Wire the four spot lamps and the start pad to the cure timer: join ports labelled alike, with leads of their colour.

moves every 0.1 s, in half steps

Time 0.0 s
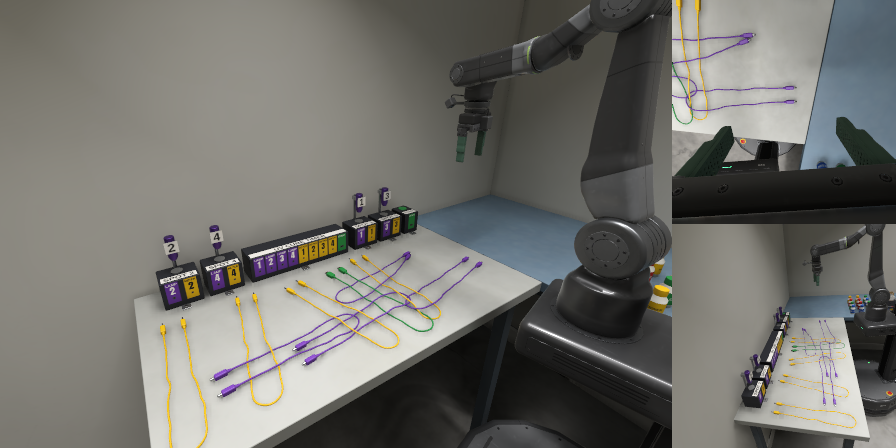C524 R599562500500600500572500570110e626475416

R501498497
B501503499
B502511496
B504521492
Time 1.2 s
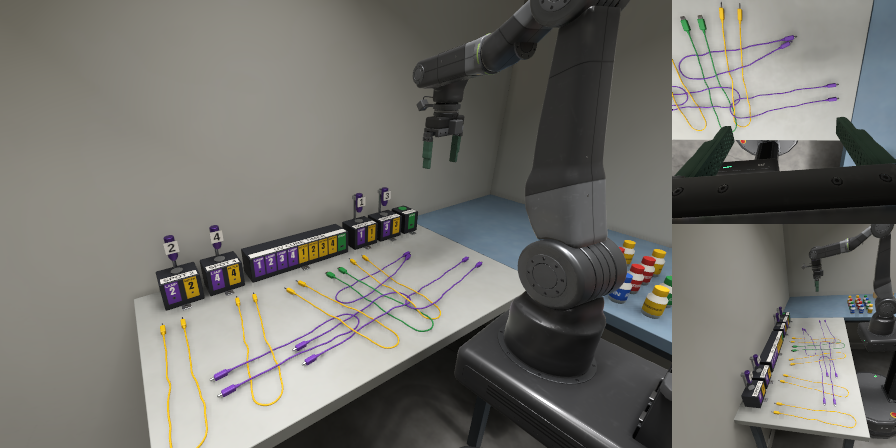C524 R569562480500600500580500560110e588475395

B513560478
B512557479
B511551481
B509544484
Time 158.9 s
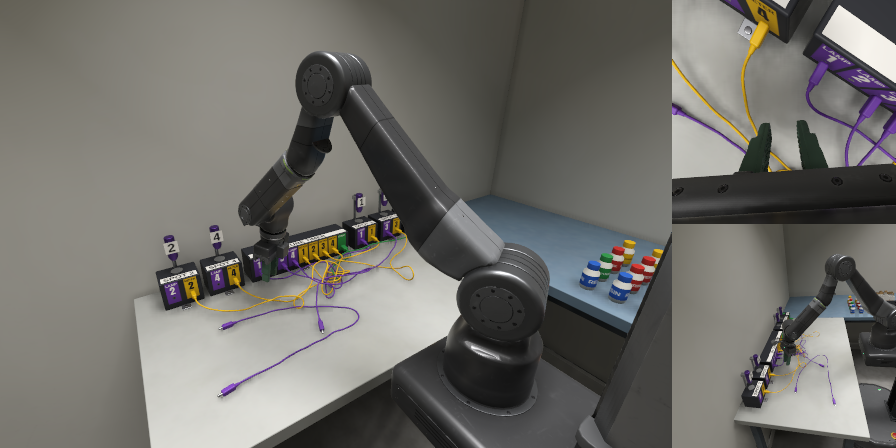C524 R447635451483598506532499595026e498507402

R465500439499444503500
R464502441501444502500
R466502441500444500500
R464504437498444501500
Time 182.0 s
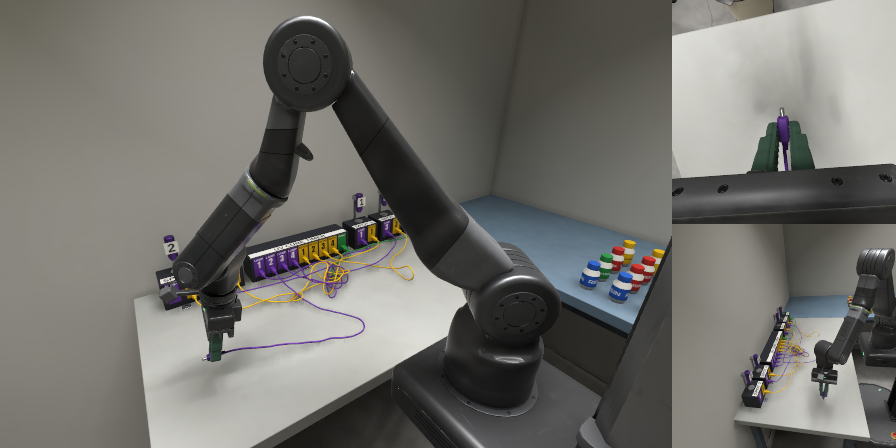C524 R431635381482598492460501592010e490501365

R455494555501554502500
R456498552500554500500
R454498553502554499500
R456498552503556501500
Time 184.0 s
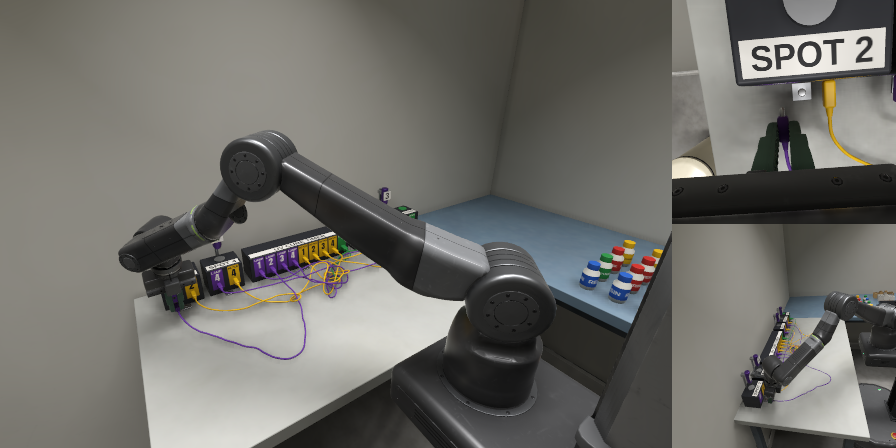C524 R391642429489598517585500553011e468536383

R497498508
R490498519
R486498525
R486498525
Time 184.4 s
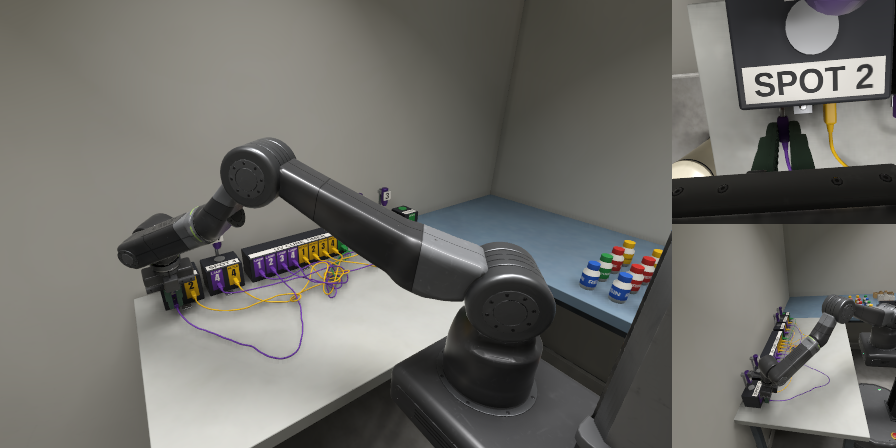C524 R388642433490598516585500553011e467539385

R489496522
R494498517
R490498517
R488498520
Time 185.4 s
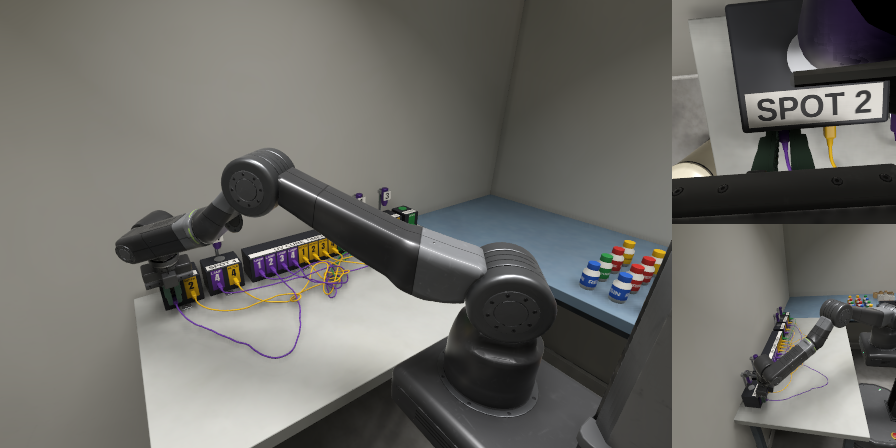C524 R387642436491598516585500553010e466543387

hold
R505498496
hold
hold
R505498496500500500516
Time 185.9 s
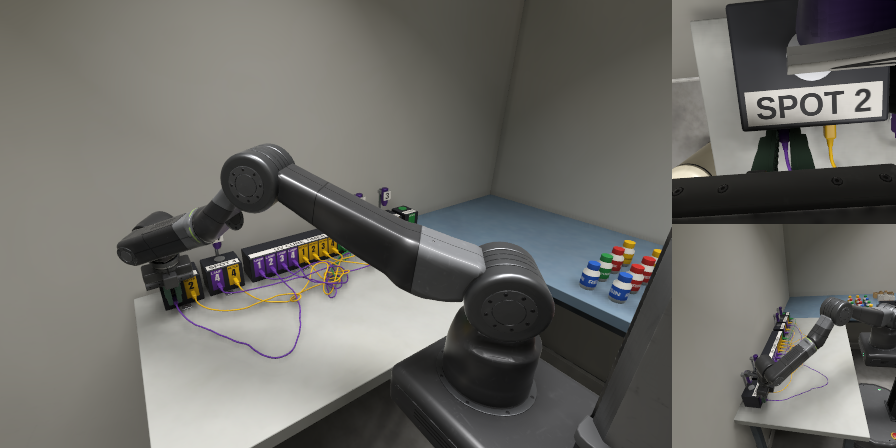C524 R387642436489598517585500553010e466542387

hold
hold
hold
hold
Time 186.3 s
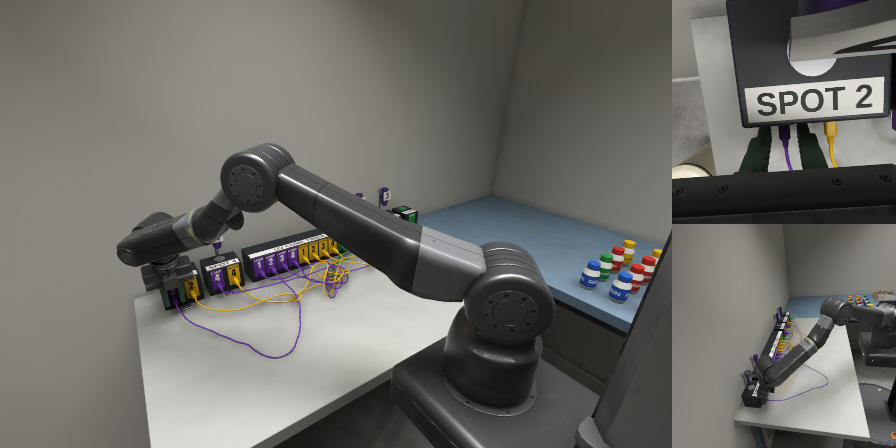C524 R387642435489598517585500553026e466542387

hold
R505486496
R512466487
R522442468
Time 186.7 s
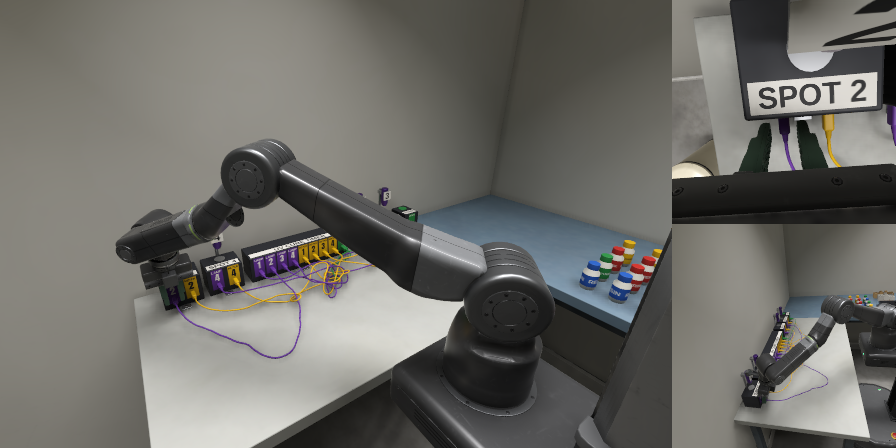C524 R388639434489598517585500553026e467538386

R535426447
R545420430
R551426422
R552430419
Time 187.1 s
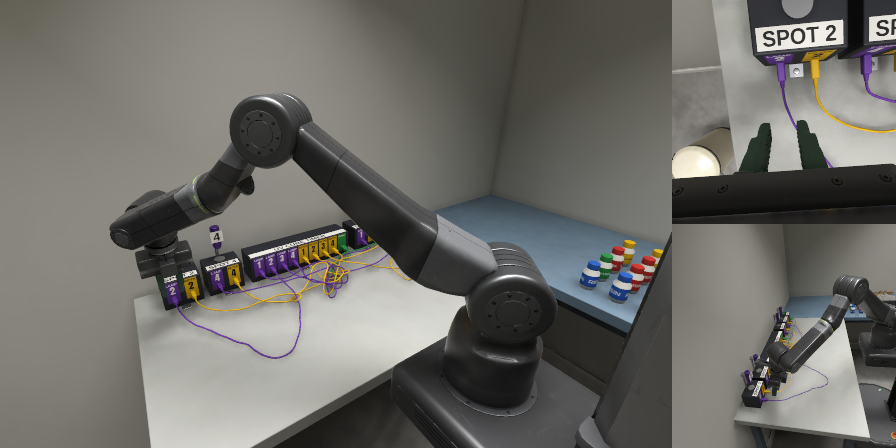C524 R396623419489598517585500553026e476519377

R552434421
R545442430
R536458449
R520476470
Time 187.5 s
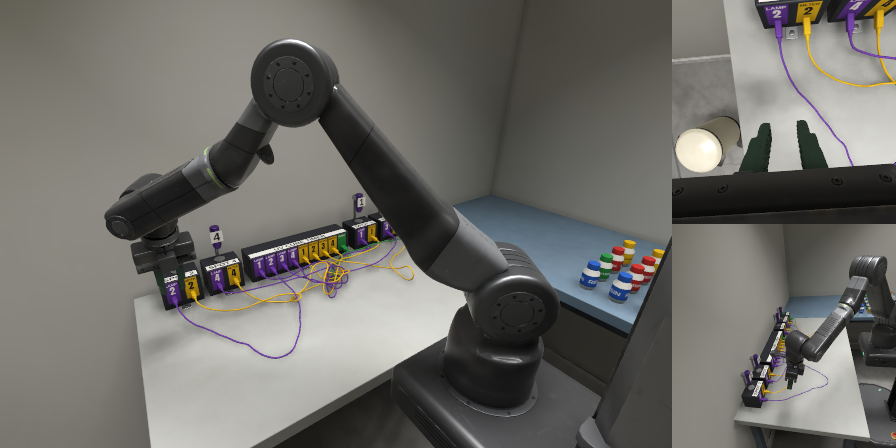C524 R406611405489598517585500553026e487505368

R508490488
hold
hold
hold
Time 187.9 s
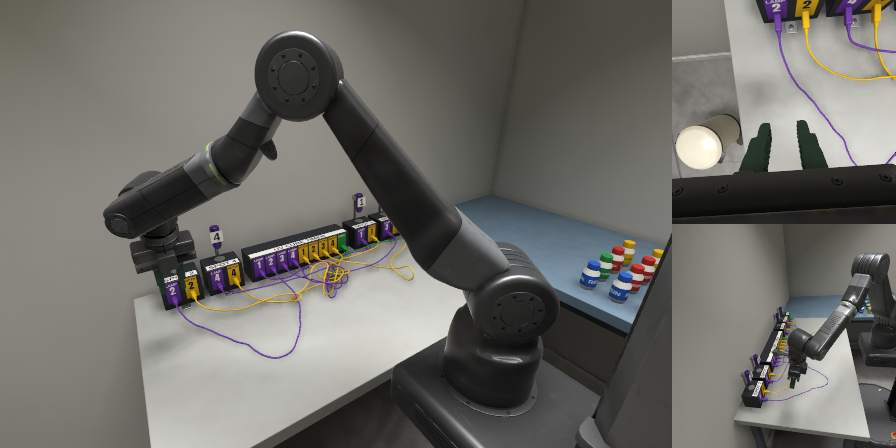C524 R407609403489598517585500553026e488504368

R504498499
hold
hold
hold
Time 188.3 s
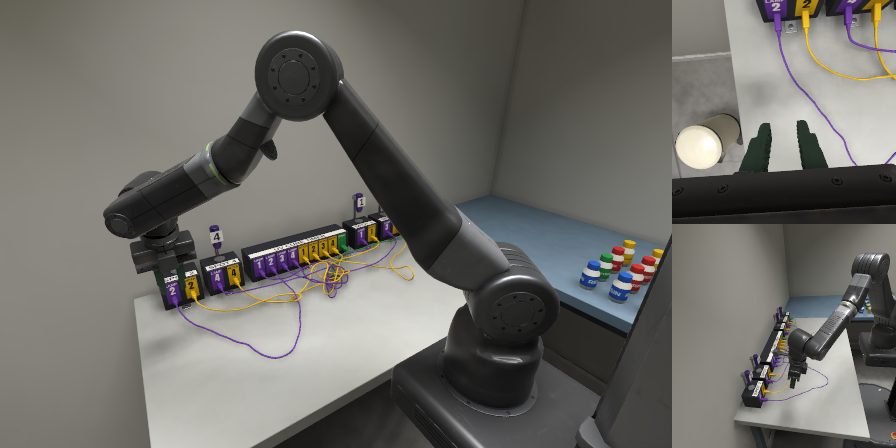C524 R407609403490598517585500553026e488503368

hold
hold
hold
hold
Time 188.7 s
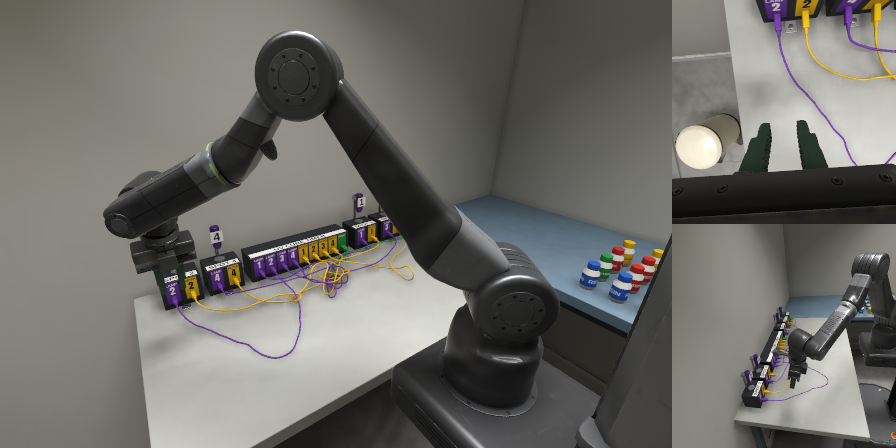C524 R407609403490598517585500553026e488503368

done
